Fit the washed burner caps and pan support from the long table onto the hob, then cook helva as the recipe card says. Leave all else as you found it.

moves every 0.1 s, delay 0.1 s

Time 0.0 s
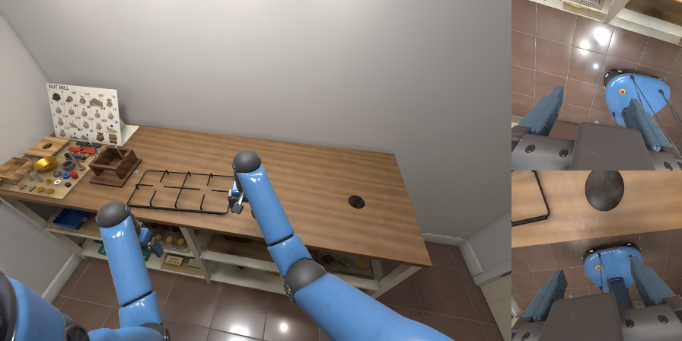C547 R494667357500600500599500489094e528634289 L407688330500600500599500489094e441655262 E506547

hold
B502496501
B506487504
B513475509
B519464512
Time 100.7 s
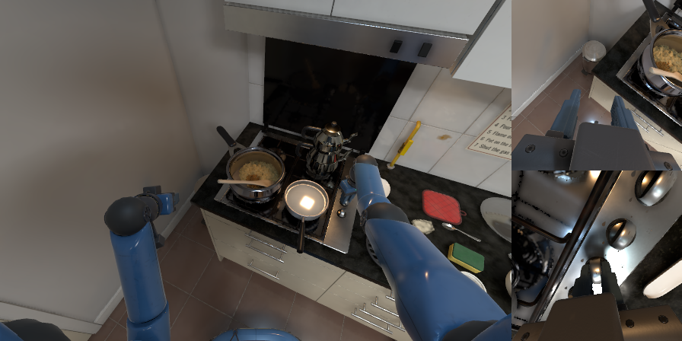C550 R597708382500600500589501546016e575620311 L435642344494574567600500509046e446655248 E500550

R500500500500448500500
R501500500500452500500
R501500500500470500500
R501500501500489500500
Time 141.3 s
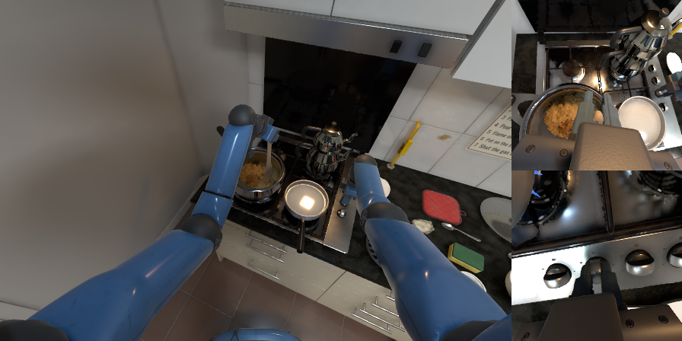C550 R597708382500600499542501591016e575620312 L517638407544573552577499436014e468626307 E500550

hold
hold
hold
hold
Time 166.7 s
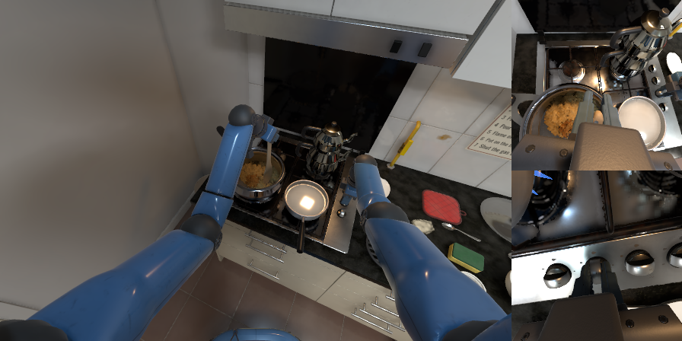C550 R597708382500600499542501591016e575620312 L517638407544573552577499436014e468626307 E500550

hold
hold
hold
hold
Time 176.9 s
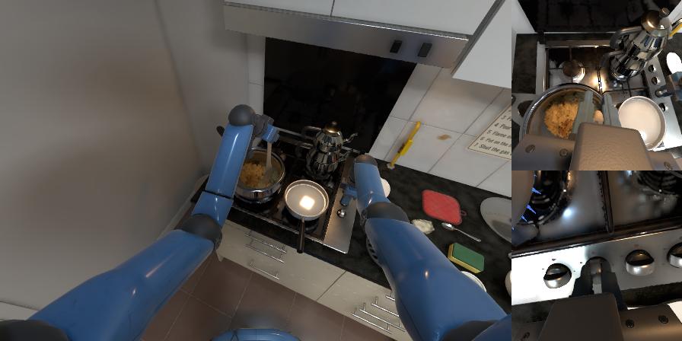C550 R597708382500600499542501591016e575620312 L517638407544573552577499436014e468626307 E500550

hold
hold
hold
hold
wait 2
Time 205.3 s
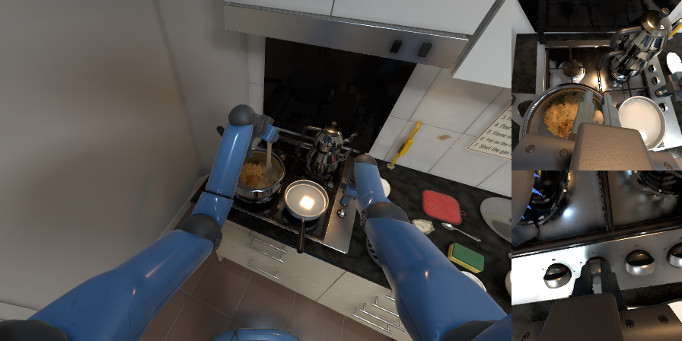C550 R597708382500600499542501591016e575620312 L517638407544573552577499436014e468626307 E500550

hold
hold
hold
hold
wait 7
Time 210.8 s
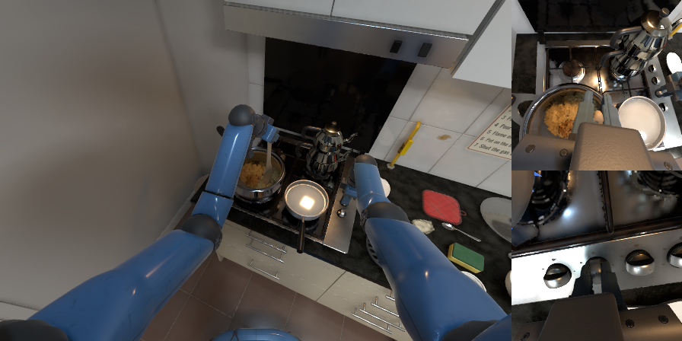C550 R597708382500600499542501591016e575620312 L517638407544573552577499436014e468626307 E500550

hold
hold
hold
hold
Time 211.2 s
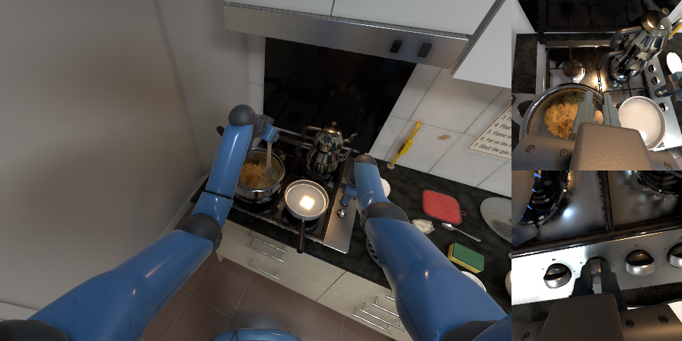C550 R597708382500600499542501591016e575620312 L517638407544573552577499436014e468626307 E500550

hold
hold
hold
hold
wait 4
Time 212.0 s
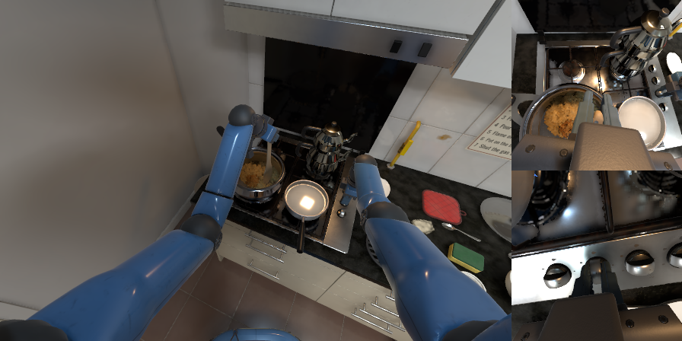C550 R597708382500600499542501591016e575620312 L517638407544573552577499436014e468626307 E500550

hold
hold
hold
hold
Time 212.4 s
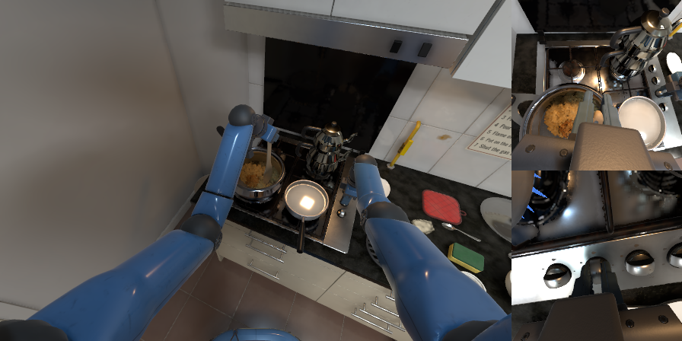C550 R597708382500600499542501591016e575620312 L517638407544573552577499436014e468626307 E500550

hold
hold
hold
hold
hold
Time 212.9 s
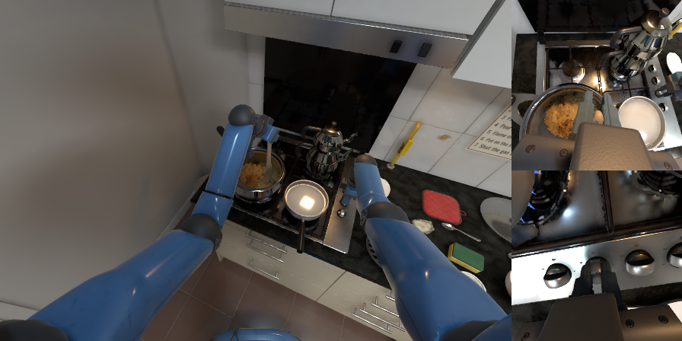C550 R597708382500600499542501591016e575620312 L517638407544573552577499436014e468626307 E500550

hold
hold
hold
hold
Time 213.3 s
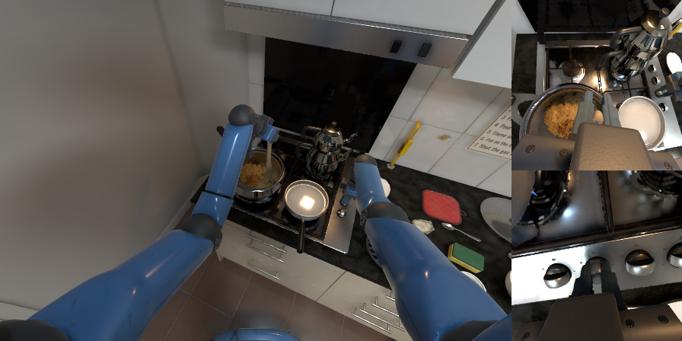C550 R597708382500600499542501591016e575620312 L517638407544573552577499436014e468626307 E500550

hold
hold
hold
hold
hold
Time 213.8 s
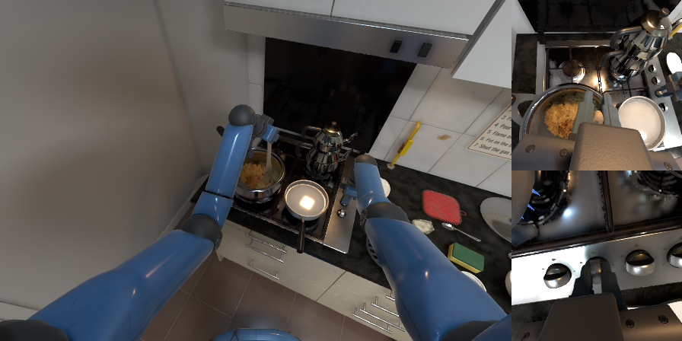C550 R597708382500600499542501591016e575620312 L517638407544573552577499436014e468626307 E500550

hold
hold
hold
hold
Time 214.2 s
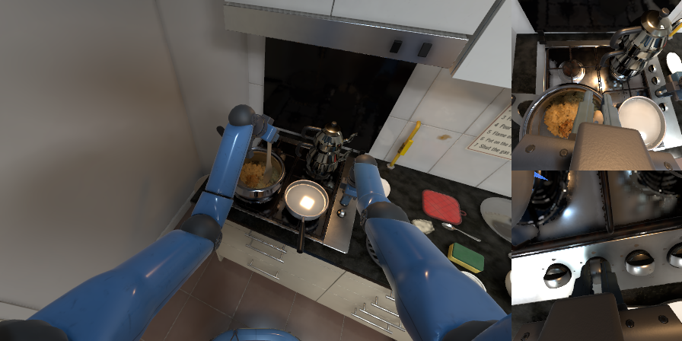C550 R597708382500600499542501591016e575620312 L517638407544573552577499436014e468626307 E500550

hold
hold
hold
hold
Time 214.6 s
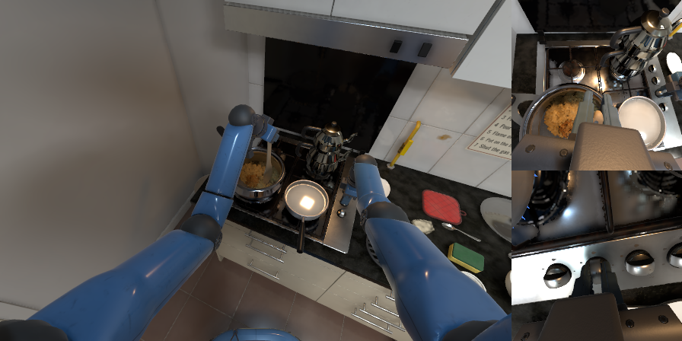C550 R597708382500600499542501591016e575620312 L517638407544573552577499436014e468626307 E500550

hold
hold
hold
hold
hold
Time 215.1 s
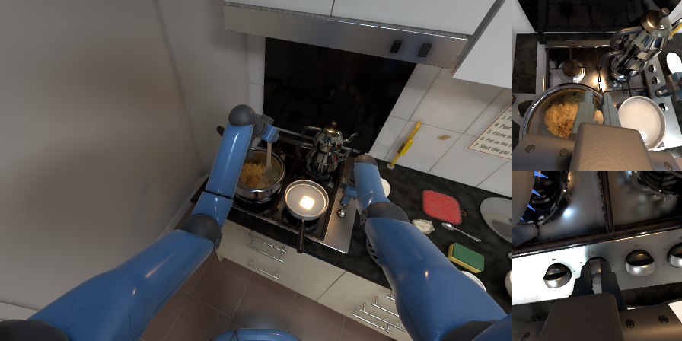C550 R597708382500600499542501591016e575620312 L517638407544573552577499436014e468626307 E500550

hold
hold
hold
hold
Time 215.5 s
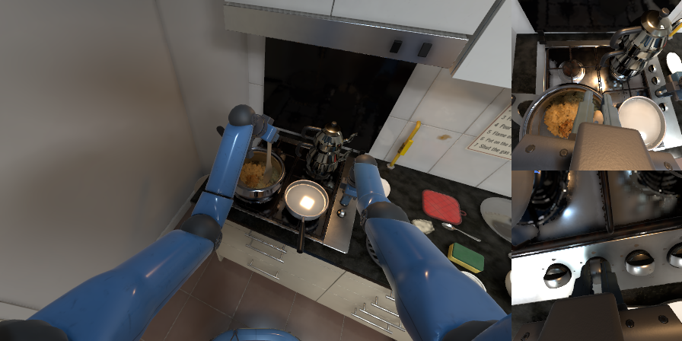C550 R597708382500600499542501591016e575620312 L517638407544573552577499436014e468626307 E500550

hold
hold
hold
hold
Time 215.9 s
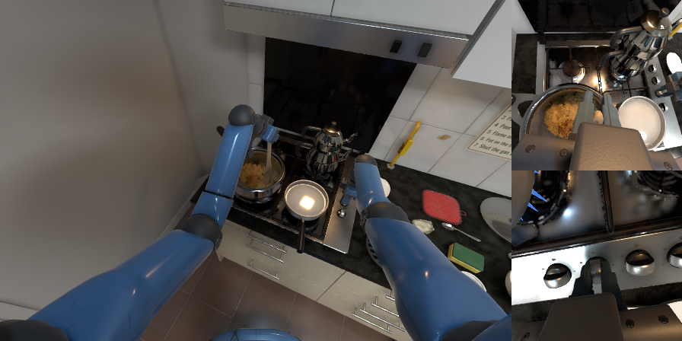C550 R597708382500600499542501591016e575620312 L517638407544573552577499436014e468626307 E500550

hold
hold
hold
hold
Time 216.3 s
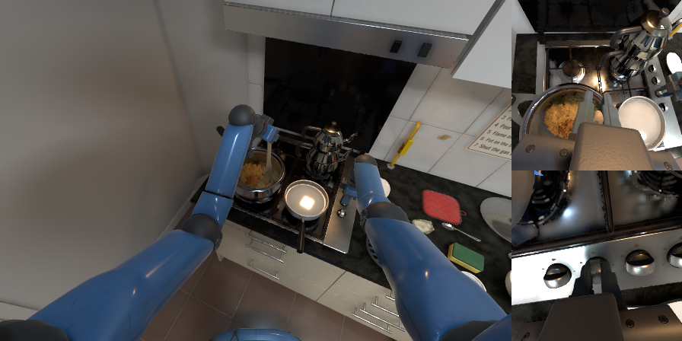C550 R597708382500600499542501591016e575620312 L517638407544573552577499436014e468626307 E500550

hold
hold
hold
hold
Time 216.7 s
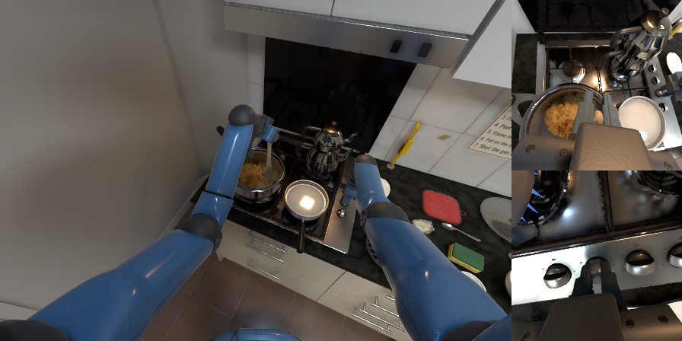C550 R597708382500600499542501591016e575620312 L517638407544573552577499436014e468626307 E500550

hold
hold
hold
hold
hold
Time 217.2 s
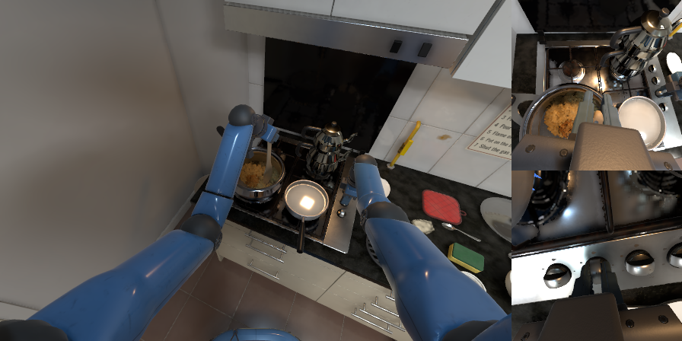C550 R597708382500600499542501591016e575620312 L517638407544573552577499436014e468626307 E500550

hold
hold
hold
hold
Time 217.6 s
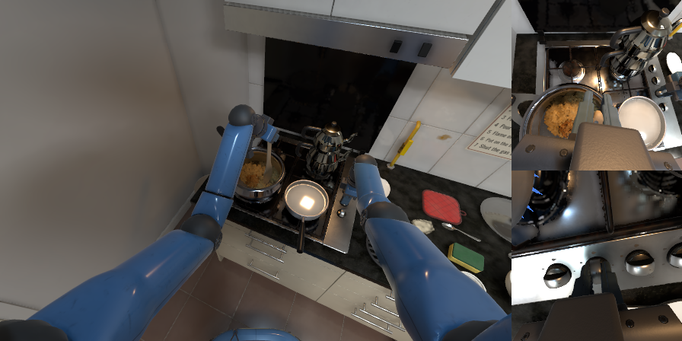C550 R597708382500600499542501591016e575620312 L517638407544573552577499436014e468626307 E500550

hold
hold
hold
hold
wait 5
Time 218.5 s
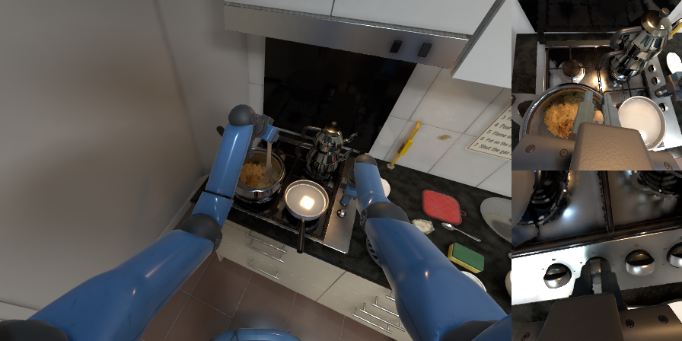C550 R597708382500600499542501591016e575620312 L517638407544573552577499436014e468626307 E500550

hold
hold
hold
hold
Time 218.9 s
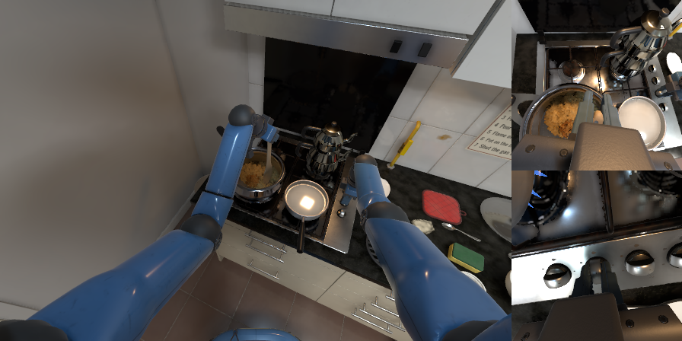C550 R597708382500600499542501591016e575620312 L517638407544573552577499436014e468626307 E500550

hold
hold
hold
hold
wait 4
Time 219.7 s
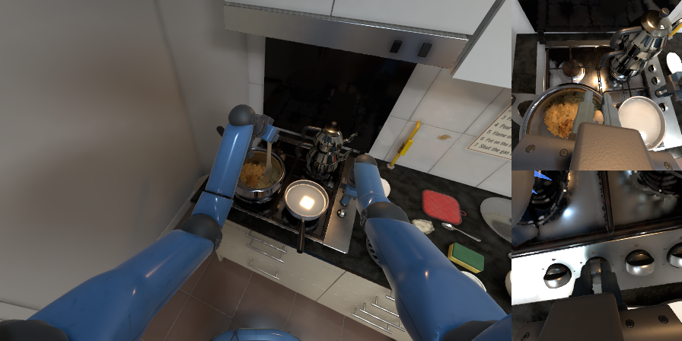C550 R597708382500600499542501591016e575620312 L517638407544573552577499436014e468626307 E500550

hold
hold
hold
hold
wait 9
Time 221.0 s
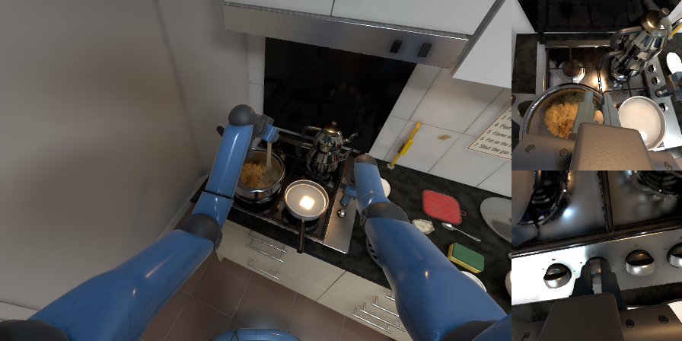C550 R597708382500600499542501591016e575620312 L517638407544573552577499436014e468626307 E500550

hold
hold
hold
hold
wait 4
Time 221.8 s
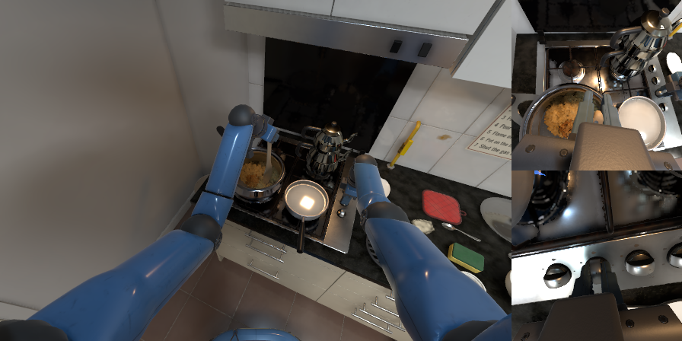C550 R597708382500600499542501591016e575620312 L517638407544573552577499436014e468626307 E500550

hold
hold
hold
hold
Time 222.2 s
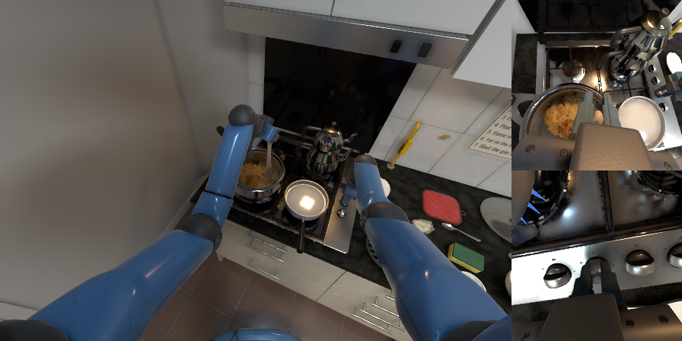C550 R597708382500600499542501591016e575620312 L517638407544573552577499436014e468626307 E500550

hold
hold
hold
hold
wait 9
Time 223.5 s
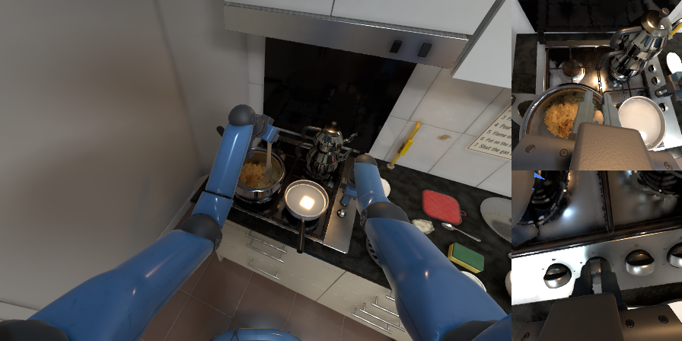C550 R597708382500600499542501591016e575620312 L517638407544573552577499436014e468626307 E500550

hold
hold
hold
hold
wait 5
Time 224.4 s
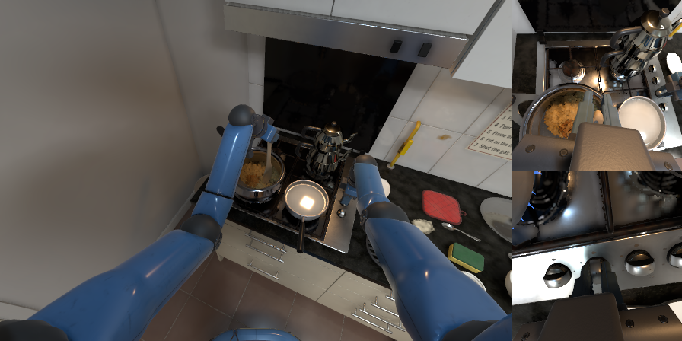C550 R597708382500600499542501591016e575620312 L517638407544573552577499436014e468626307 E500550

hold
hold
hold
hold
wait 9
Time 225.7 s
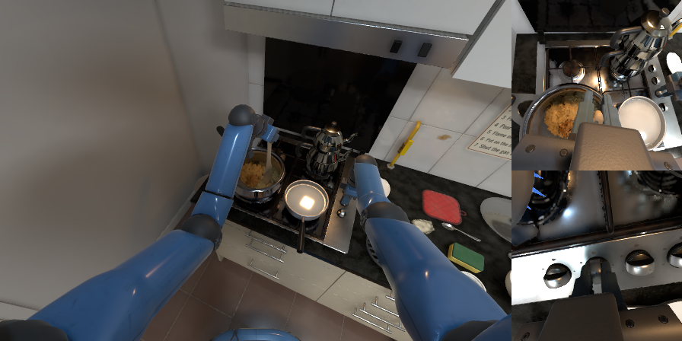C550 R597708382500600499542501591016e575620312 L517638407544573552577499436014e468626307 E500550

hold
hold
hold
hold
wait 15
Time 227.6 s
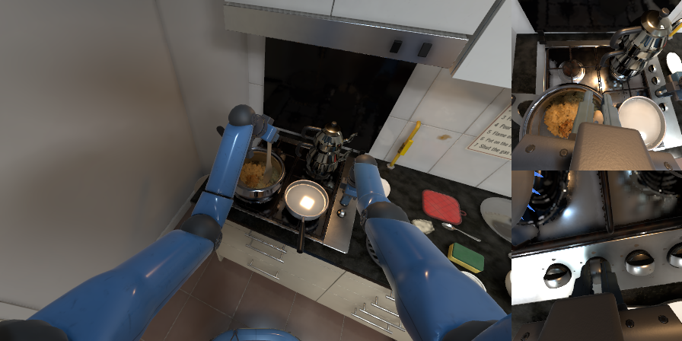C550 R597708382500600499542501591016e575620312 L517638407544573552577499436014e468626307 E500550

hold
hold
hold
hold
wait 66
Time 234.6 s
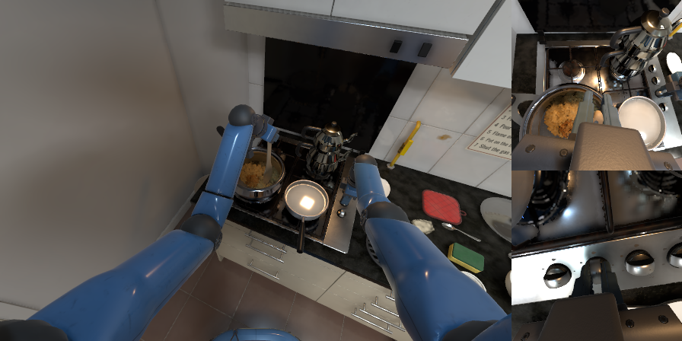C550 R597708382500600499542501591016e575620312 L517638407544573552577499436014e468626307 E500550

hold
hold
hold
hold
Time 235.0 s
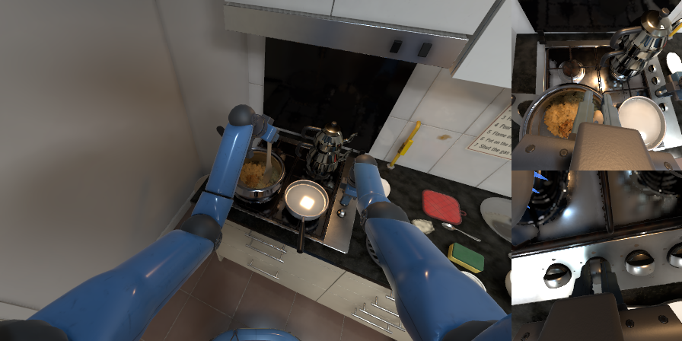C550 R597708382500600499542501591016e575620312 L517638407544573552577499436014e468626307 E500550

hold
hold
hold
hold
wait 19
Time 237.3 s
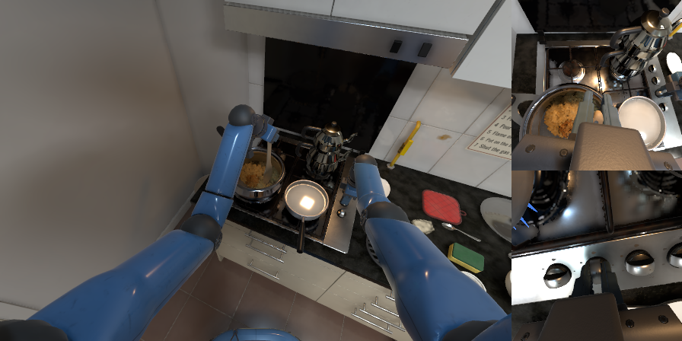C550 R597708382500600499542501591016e575620312 L517638407544573552577499436014e468626307 E500550

hold
hold
hold
hold
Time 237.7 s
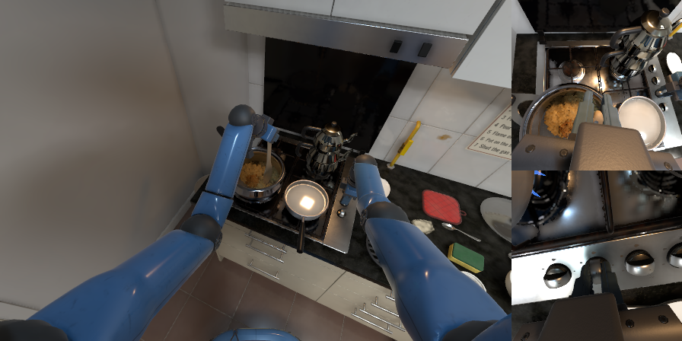C550 R597708382500600499542501591016e575620312 L517638407544573552577499436014e468626307 E500550

hold
hold
hold
hold
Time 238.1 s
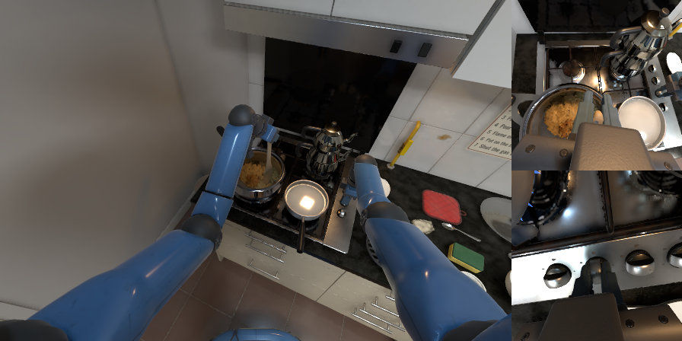C550 R597708382500600499542501591016e575620312 L517638407544573552577499436014e468626307 E500550

hold
hold
hold
hold
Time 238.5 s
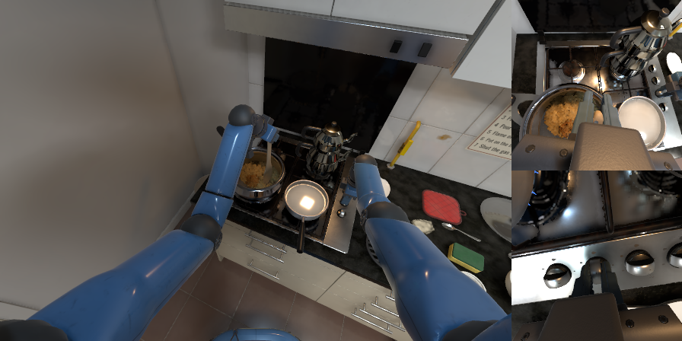C550 R597708382500600499542501591016e575620312 L517638407544573552577499436014e468626307 E500550

hold
hold
hold
hold
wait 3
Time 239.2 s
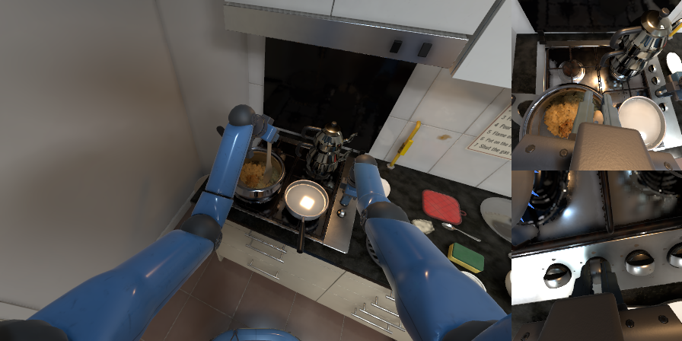C550 R597708382500600499542501591016e575620312 L517638407544573552577499436014e468626307 E500550

hold
hold
hold
hold
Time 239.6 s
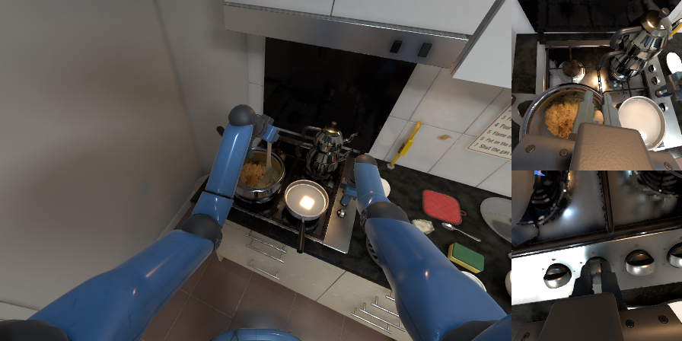C550 R597708382500600499542501591016e575620312 L517638407544573552577499436014e468626307 E500550

hold
hold
hold
hold
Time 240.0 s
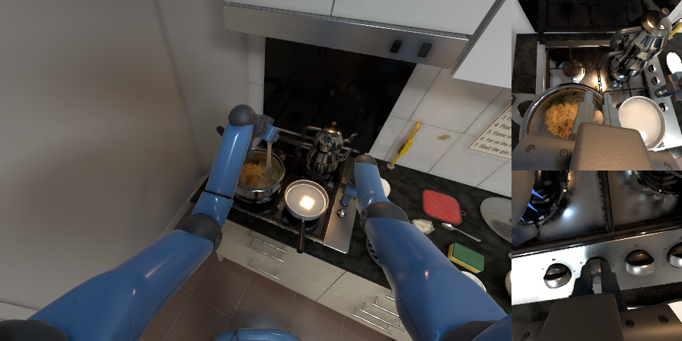C550 R597708382500600499542501591016e575620312 L517638407544573552577499436014e468626307 E500550

hold
hold
hold
hold
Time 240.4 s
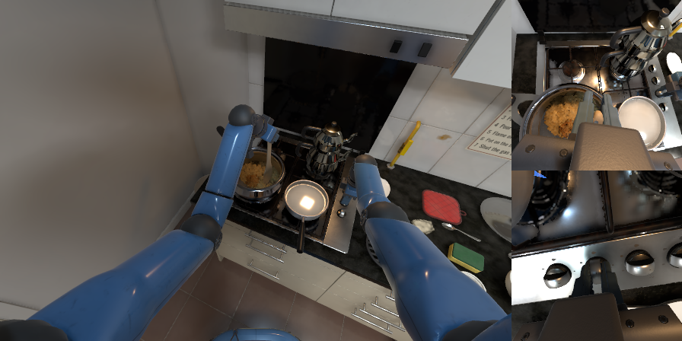C550 R597708382500600499542501591016e575620312 L517638407544573552577499436014e468626307 E500550

hold
hold
hold
hold
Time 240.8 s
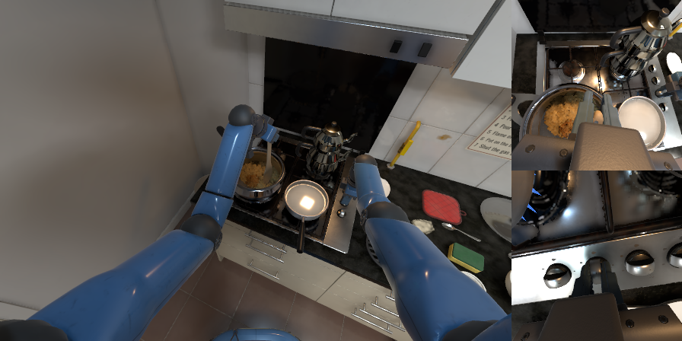C550 R597708382500600499542501591016e575620312 L517638407544573552577499436014e468626307 E500550

hold
hold
hold
hold
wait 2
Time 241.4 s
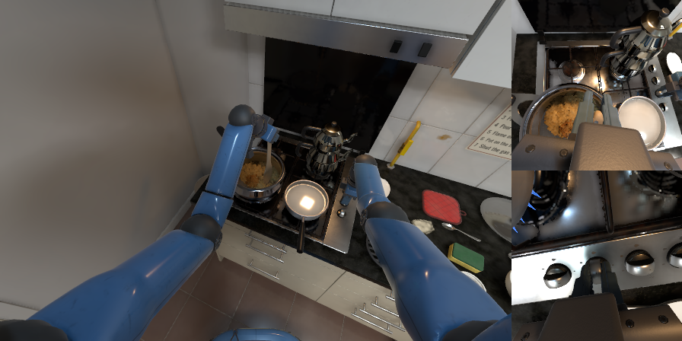C550 R597708382500600499542501591016e575620312 L517638407544573552577499436014e468626307 E500550

hold
hold
hold
hold
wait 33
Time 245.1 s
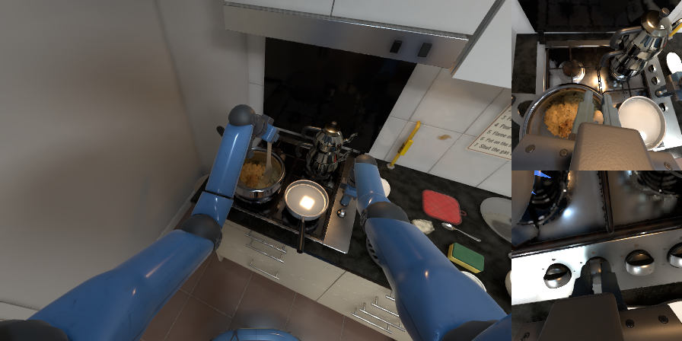C550 R597708382500600499542501591016e575620312 L517638407544573552577499436014e468626307 E500550

hold
hold
hold
hold
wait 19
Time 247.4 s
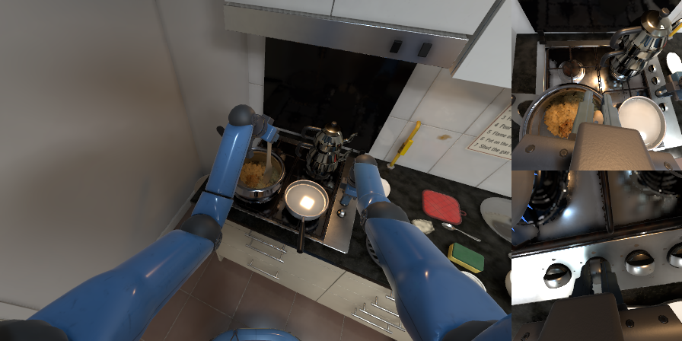C550 R597708382500600499542501591016e575620312 L517638407544573552577499436014e468626307 E500550

hold
hold
hold
hold
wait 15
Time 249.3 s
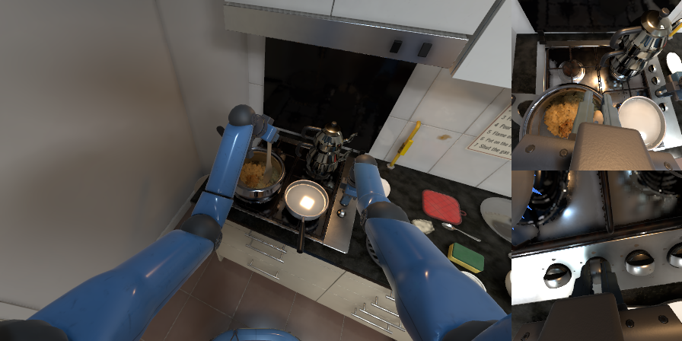C550 R597708382500600499542501591016e575620312 L517638407544573552577499436014e468626307 E500550

hold
hold
hold
hold
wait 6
